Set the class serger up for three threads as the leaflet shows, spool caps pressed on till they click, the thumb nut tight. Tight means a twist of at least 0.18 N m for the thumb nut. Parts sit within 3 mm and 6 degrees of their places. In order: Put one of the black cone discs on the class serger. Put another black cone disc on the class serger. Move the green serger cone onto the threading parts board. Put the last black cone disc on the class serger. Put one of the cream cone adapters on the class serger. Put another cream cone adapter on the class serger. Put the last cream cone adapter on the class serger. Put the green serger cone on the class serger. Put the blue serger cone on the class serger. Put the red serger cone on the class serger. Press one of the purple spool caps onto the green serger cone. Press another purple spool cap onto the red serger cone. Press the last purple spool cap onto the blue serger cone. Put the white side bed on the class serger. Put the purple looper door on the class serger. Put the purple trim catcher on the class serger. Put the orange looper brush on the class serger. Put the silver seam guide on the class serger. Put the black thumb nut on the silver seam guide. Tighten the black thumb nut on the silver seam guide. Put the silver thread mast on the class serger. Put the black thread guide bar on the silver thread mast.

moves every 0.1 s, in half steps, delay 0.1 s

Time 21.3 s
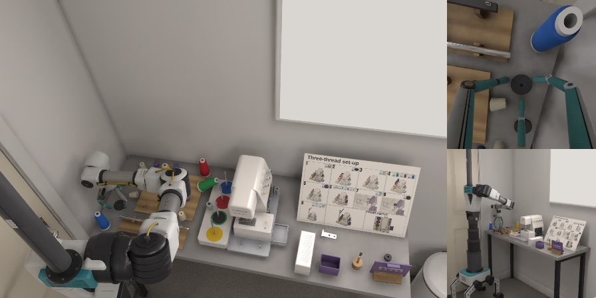C550 R346877492500600500416500554062t500462699i532518700m468519700e428791453

hold
hold
Ri500501500
hold
Rt500505500i495498500m504497500
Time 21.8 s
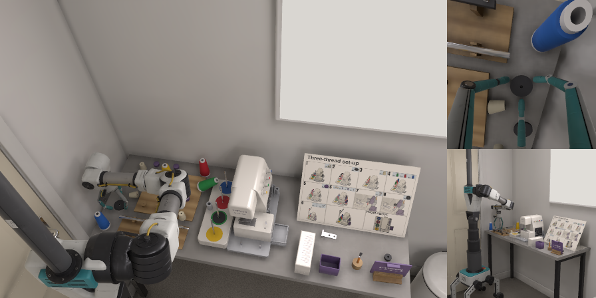C550 R346878492500600500416500554062t500462699i532518700m468519700e428791452

hold
Rt500505500m504497500
Rt500505500i496497500m505498500
Rt500505500i496497500m505498500
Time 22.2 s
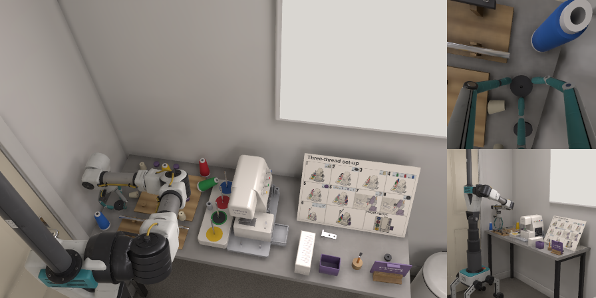C550 R346878492500600500416500554052t500468700i528517700m472516700e428791452

Rt500505500i496497500m505498500
Rt500502499i497498499m503498499
Rt500507498i490495497m509494497
hold
hold
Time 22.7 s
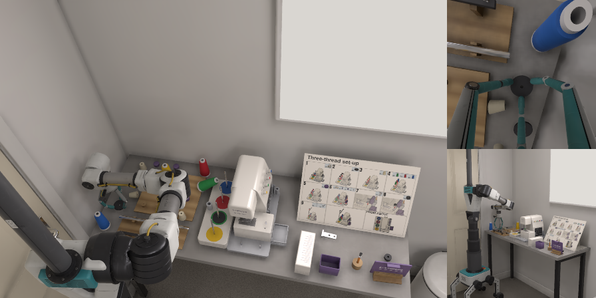C550 R346878493500600500416500554041t500473699i524514698m476513698e428791452

Rt500504499i492496498m509496498
Rt500505499i490495498m510495498
Rt500507499i489494498m512494498
Rt500508498i487493497m513494497
Rt500509498i486492496m515493496
Rt500510497i484491495m516492495
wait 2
R503488497e502488507
R508472496
R529456493
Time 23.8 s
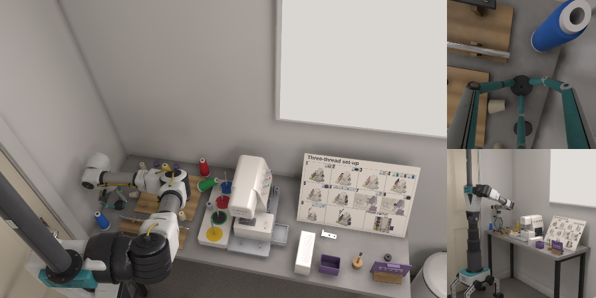C550 R346878492500600500416500554039t500476698i524513699m477512699e428791452

R556446489
R591436486
R615428485498500499500
R632424483498502499500
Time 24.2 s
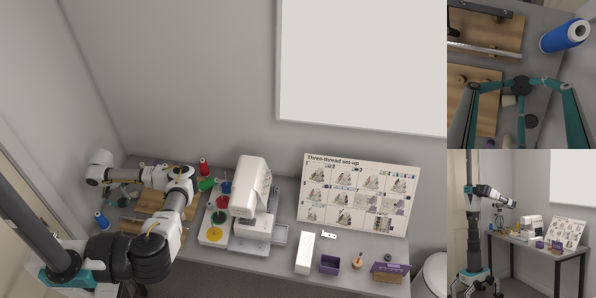C550 R354870491500600501416499554039t500476698i524513699m477512699e438787453

R638420483498504499500e633456479
R640420483498512499500e632454471
R639420484498520499500e628452462
R641422485498526499500
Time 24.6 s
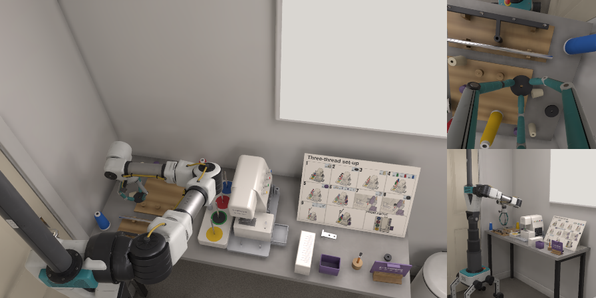C550 R377858489500600501417499556039t500476698i524513699m477512699e460781450

R641422488498532499500
R643424489498534499500
R644426491498538499500
R644430491498538499500
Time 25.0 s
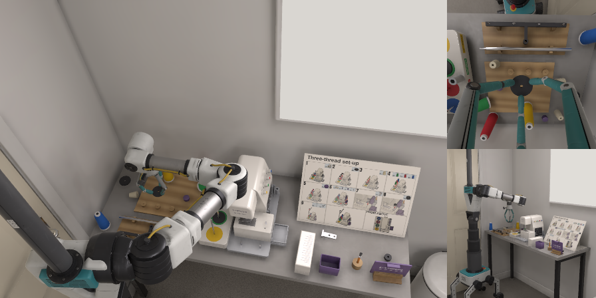C550 R400845487500600501428499569039t500476698i524513699m477512699e480774442

R648434492498540499500e597452422
R650442493498538499500
R653448493498538499500
R654462491498536499500
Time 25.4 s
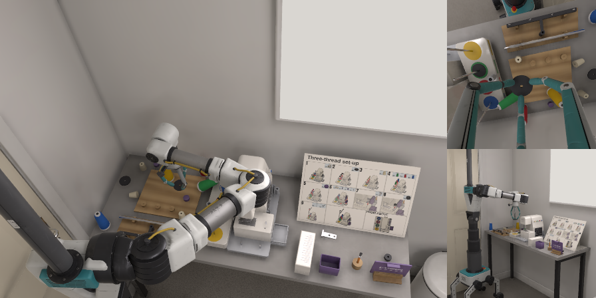C550 R425834486500600501445499584039t500476698i524513699m477512699e497766429

R654474491498534499500
R645496489500530500500
R628514488500526500500
R590530491500518500500
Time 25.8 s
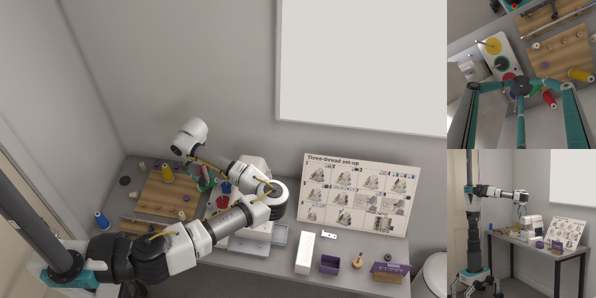C550 R451830485500600500463500593039t500476698i524513699m477512699e509762414

R552536493500510497500
R521530496
R505516497500502497500
hold
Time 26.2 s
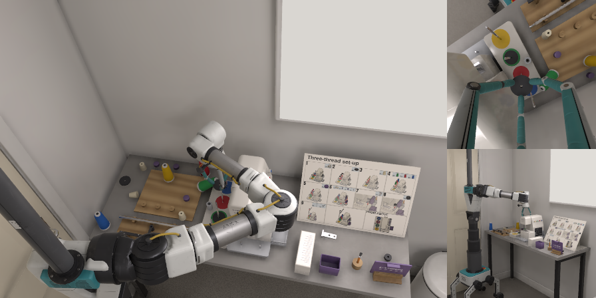C550 R463835484500600500470500595039t500476698i524513699m477512699e512762407

hold
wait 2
R496502499503500500500
R496506499e505498491
R496512499e505498491
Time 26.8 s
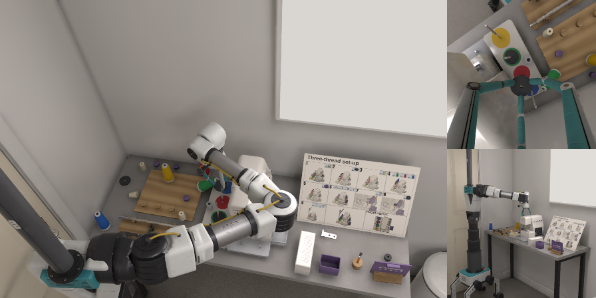C550 R463836484500600500471500596039t500476698i524513699m477512699e513763406

R497512497
R497508497
hold
R497498497502500501500
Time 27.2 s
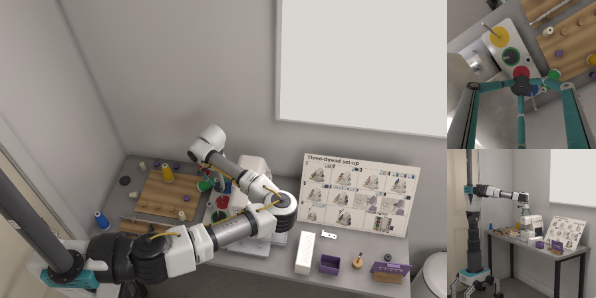C550 R463838484500600501471499596039t500476698i524513699m477512699e513763406

R497498497
hold
hold
R498516499
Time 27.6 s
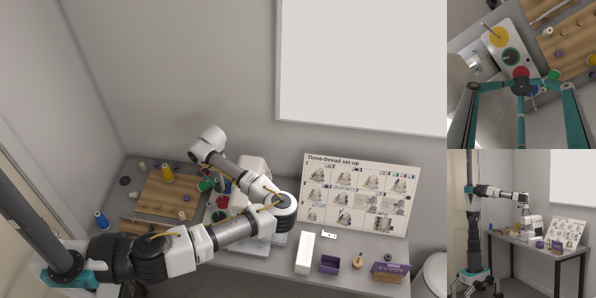C550 R463839484500600501471499596039t500476698i524513699m477512699e513763406

R498536499
R497564497
R497582497
R497594497
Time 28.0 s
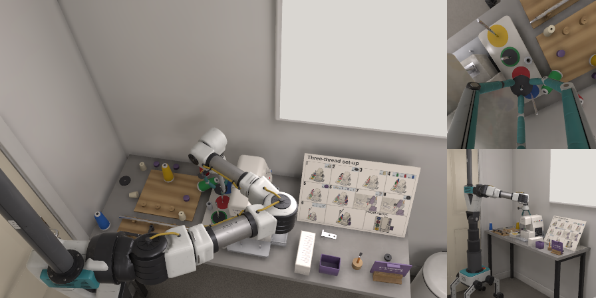C550 R463844484500600501471499596039t500476698i524513699m477512699e513764406

R498594499
R497582497
R497566497
R497548497
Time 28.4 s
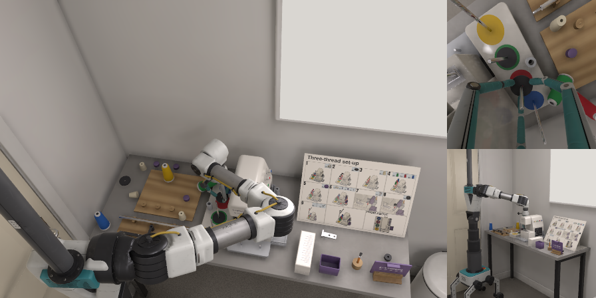C550 R463859484500600501471499596039t500476698i524513699m477512699e511770406

R498534499e496506505
R497520497e499502502
hold
hold
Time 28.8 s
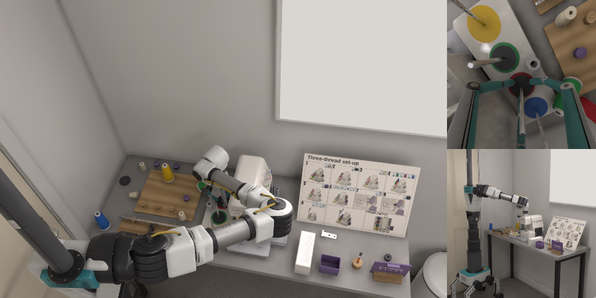C550 R463867484500600501471499596039t500476698i524513699m477512699e510772407

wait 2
R498496499t500505499i490494497m511495497
Rt500495501i500500499m500502500
Rt500489502i507504501m493506501
Rt500488501i508506501m491507501
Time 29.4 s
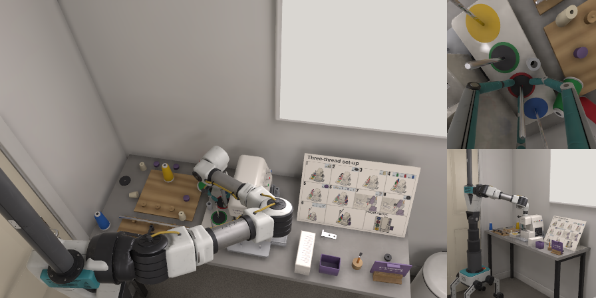C550 R463867484500600501471499596039t500475698i524513698m477512699e510772407

Rt500492500
Rt500498500
hold
R497486497m501500500
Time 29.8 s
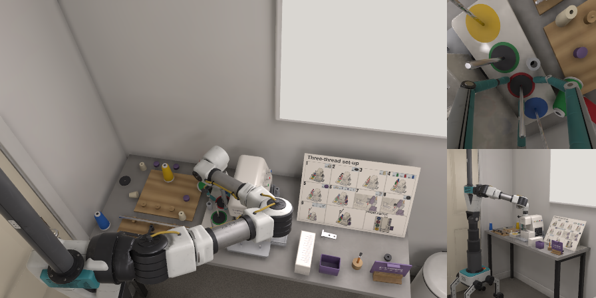C550 R463867484500600501471499596061t500463699i532518699m468519700e510772407

R497466497
R498436499
R498408499
R498392499
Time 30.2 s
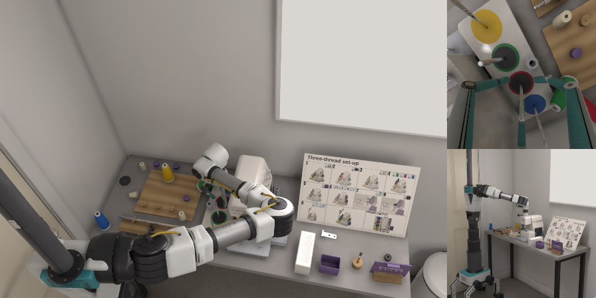C550 R463861484500600502471498596060t500463700i532519699m469519700e511771406

R497388497
R487392507497500503500
R470404522497498507500
R452432541496498512500e479484548
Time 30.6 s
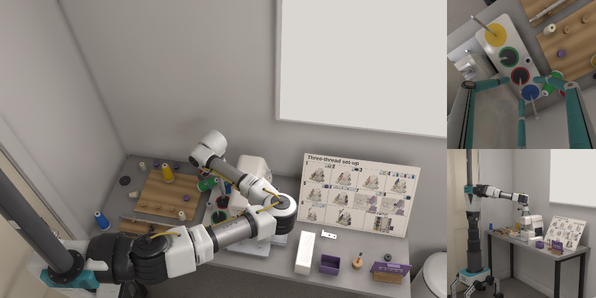C550 R462843484499600502471498596060t500463700i532519699m469519700e512765406

R435470561495498516500
R432510581492498519500
R437546600491496524500
R450572603493496525500
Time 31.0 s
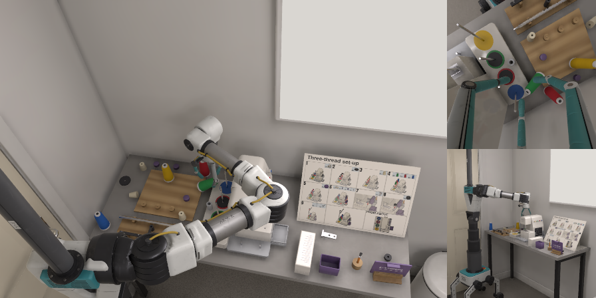C550 R452839495489599498470499595060t500463700i532519699m469519700e507764415

R463588591495498522500
R475586562497498516500
R486574533
R493552512502500504500
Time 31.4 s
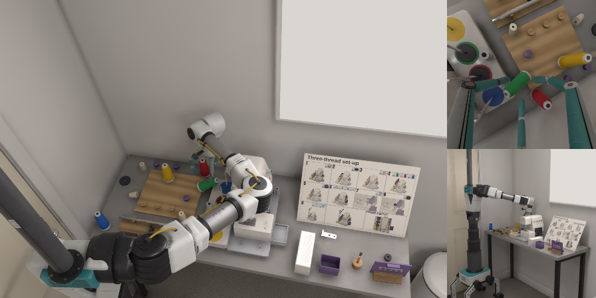C550 R445853509477597493468500595060t500463700i532519699m469519700e496772428

R497528500
R497510497
hold
hold
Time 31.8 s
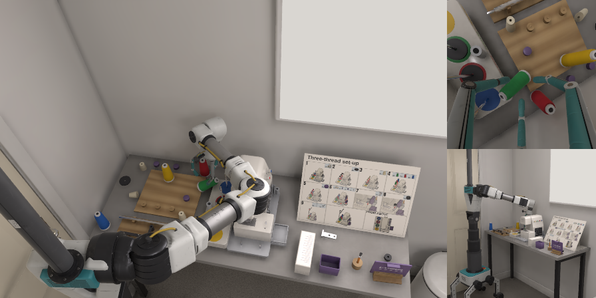C550 R445858510476597494468498595060t500463700i532519699m469519700e494775429

hold
R498510496
R497522495
R496532492
R493534492e496510499
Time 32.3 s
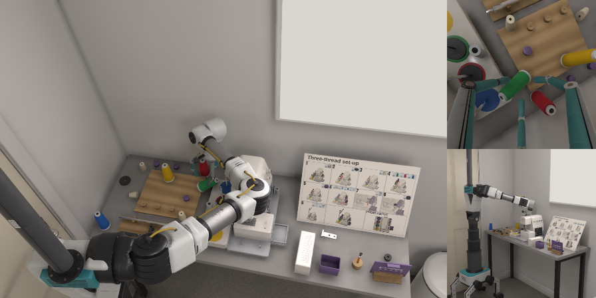C550 R445860510476597494468498595060t500463700i532519699m469519700e494776429

R495534493
R494530495
R495522496
hold
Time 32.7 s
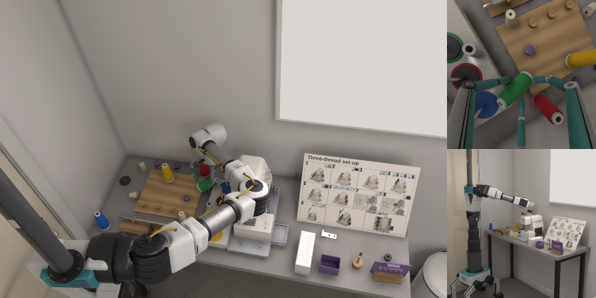C550 R444866509476597494468498595060t500463700i532519699m469519700e493778428

hold
hold
hold
Rt500508502m508495501
Rt500507502m507495502
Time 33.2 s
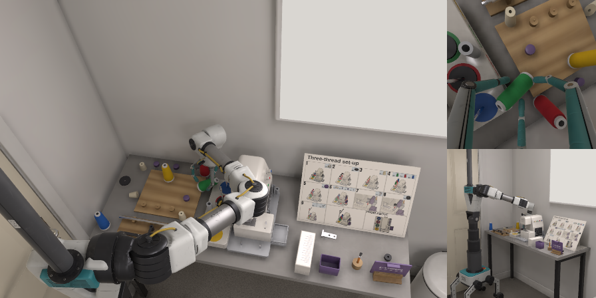C550 R444867509476597494468498595060t500463700i532519699m469519700e493778428

Rt500508501m507495501
Rt500511500m509494500
Rt500511500m510494500
Rt500512499
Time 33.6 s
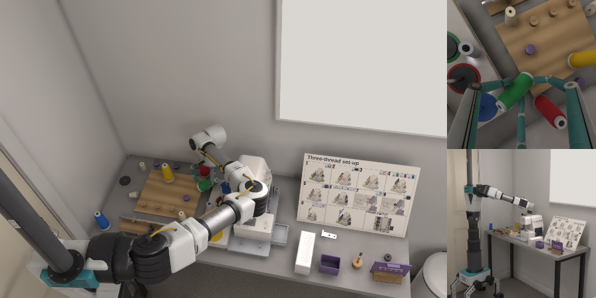C550 R444867509476597494468498595049t500472702i532519699m476514702e493778428

Rt500513498m511491498
Rt500512498
Rt500511498m510489497
hold
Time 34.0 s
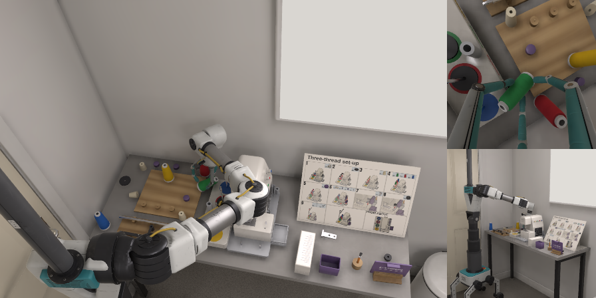C550 R444867509477597494468498595046t500475703i532519699m478516703e493778428

hold
R497480500
R497462500503498500500
R492444501507492495500
R481436498513484484500
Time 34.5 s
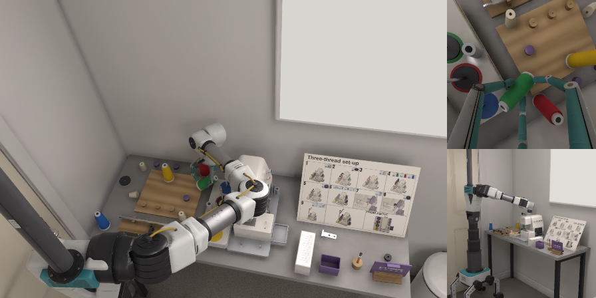C550 R444864509477597494468498595046t500476703i532519699m478517703e494778428

R463430495520470472500
R447430493525460463500
R432438491528454456500
R422452491528450450500e467480540
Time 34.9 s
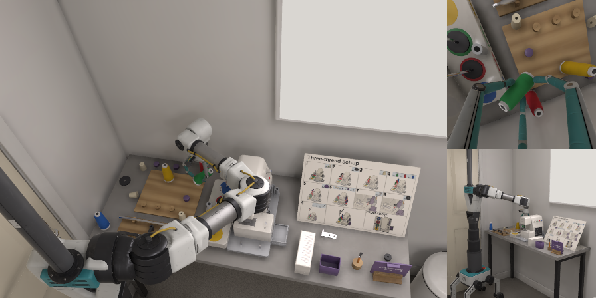C550 R439853509492600503452494587046t500476703i532519699m478517703e495774429

R414474489526448446500e447492552
R412498488523448444500
R415524488518450440500
R423544487515452440500
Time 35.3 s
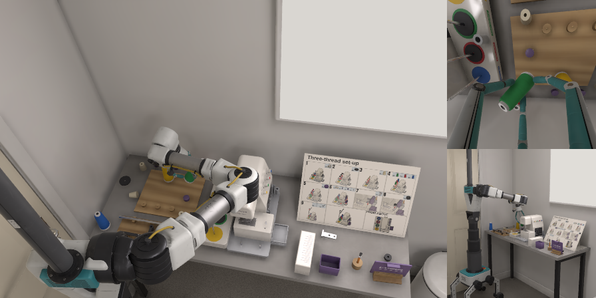C550 R428850509519596519427501569046t500476703i532519699m478517703e487772437

R436562490512456440500
R451574491508460445500
R469572493506470458500
R484562495503482474500e452528515
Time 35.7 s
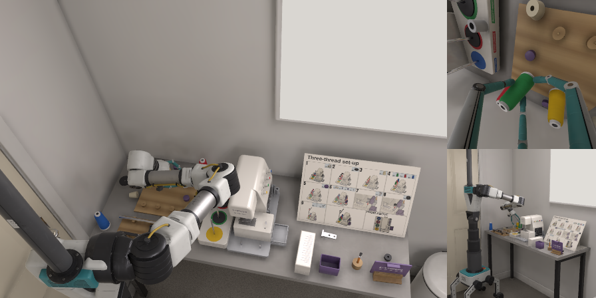C550 R419860508543584532416524550046t500476703i532519699m478517703e471778446

R495538496
R498518496501496496500
hold
hold
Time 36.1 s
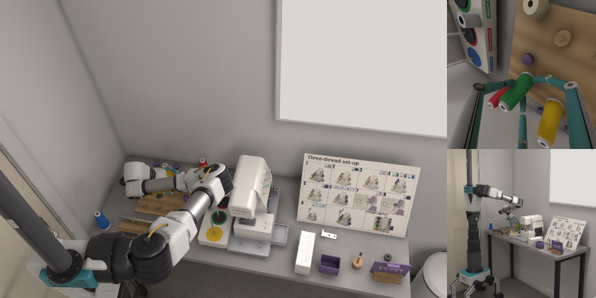C550 R419866508548580535416530545046t500476703i532519699m478517703e464781448

R498498499
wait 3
R498502499501500498500
R498506496503500497500
R498512496
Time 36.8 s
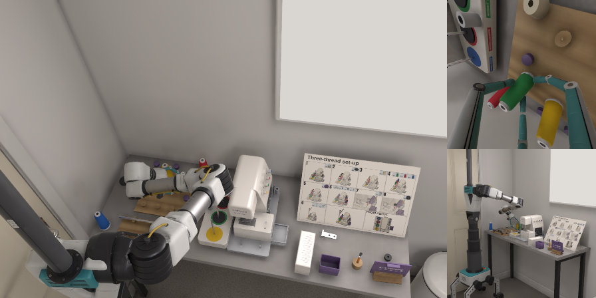C550 R419866508548580536416530545046t500476703i532519699m478517703e465781448

R498512496
R498512499
R498496499
R498496499
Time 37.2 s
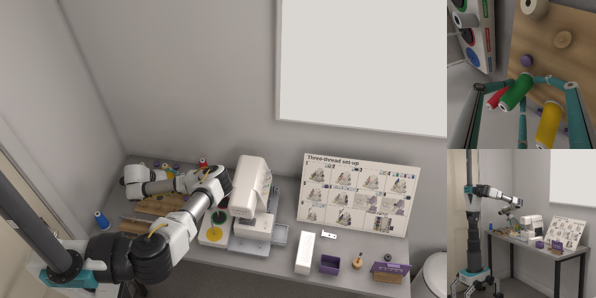C550 R419868508549579537416531545046t500476703i532519699m478517703e464783448

hold
hold
hold
hold
Rt500490500m493504500
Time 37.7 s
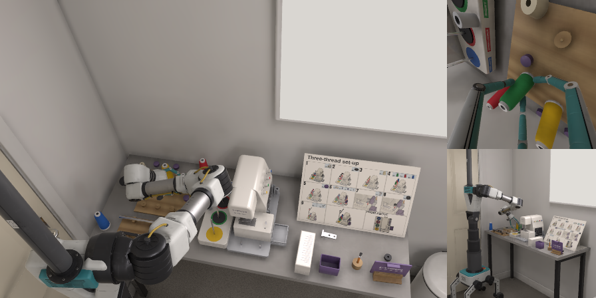C550 R419868508549579536416531545046t500476703i532519699m478517703e464782448

Rt500491499m489506500
Rt500492499m489507500
Rt500492498m494503499
Rm500498498
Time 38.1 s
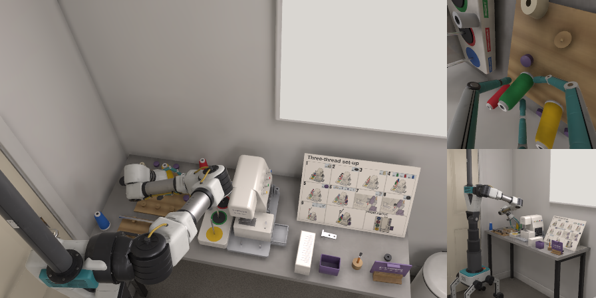C550 R419868508549579536416531545060t500466702i532519699m468523703e464782448

Rt500498499m502496498
Rt500502499m502496498
hold
Rm500499499
Rt500501500
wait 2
R497482497
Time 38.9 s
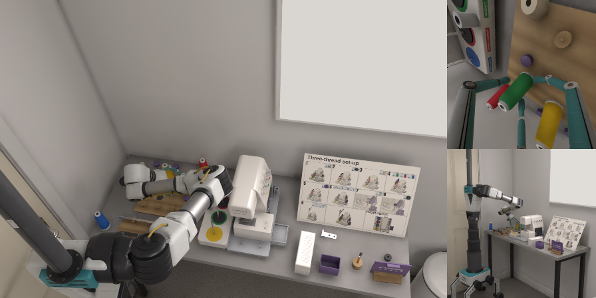C550 R419868508549579536416531545059t500464700i532519699m469518700e464782448

R497464497
R498444499
R498432499
R498436499
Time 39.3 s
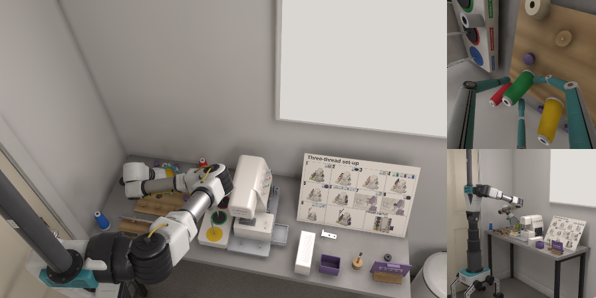C550 R419863508549579537416531545059t500465700i532519699m469518700e465781448

R498446499
R498466499
R498482499
hold
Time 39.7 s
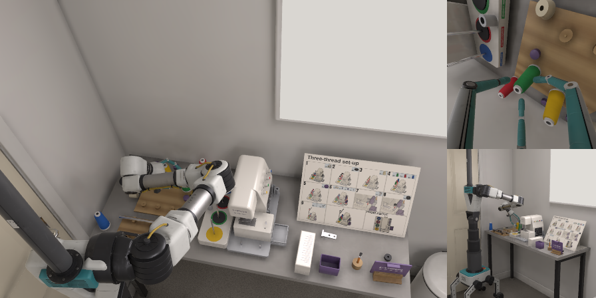C550 R419855508548579537416531545059t500465700i532519699m469518700e466777449

hold
R497482497t500503500i498498500m503498500
R493466499500502500500t500509500i493496500m508495500e503480505
R476458504499502504500t500513500i490494500m511494500
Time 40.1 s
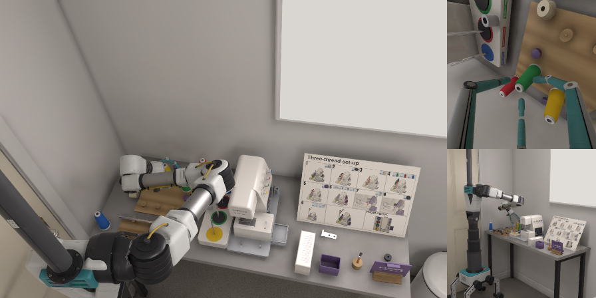C550 R419853508549579536416531545055t500467700i531518699m471517700e466777449

R454460509498504512500t500513500i490494500m511494500
R420470520495506522500t500506500i490494500m505497500
R392484528491510534500t500505500i496498500m505497500
R373508533488512544500i496498500
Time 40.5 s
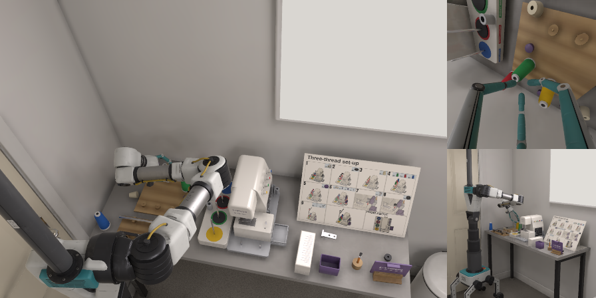C550 R410847510543584534415525547027t500480700i518510699m482510700e464774451

R365530537487516551500t500505499i496498499m505497499e440526513
R366546538486518556500t500511496i486492495m513492495e442534507
R368554539483518559500t500500499i499499500m500499500e441542503
R368558539482518557500t500496501m496502501e438544501
